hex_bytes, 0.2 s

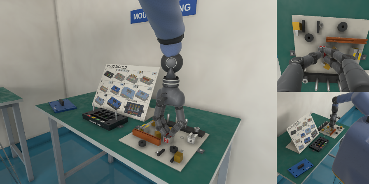R 117 305 565, 0 100 0, -77 0 64, 6, tips 0 -15 177, 15 13 179, -15 13 179. Base. Camera 1136, 0 26 97, 100 1 0

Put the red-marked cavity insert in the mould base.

800800800800800800FFF8008337E18007E07E38007DD7E4800800800
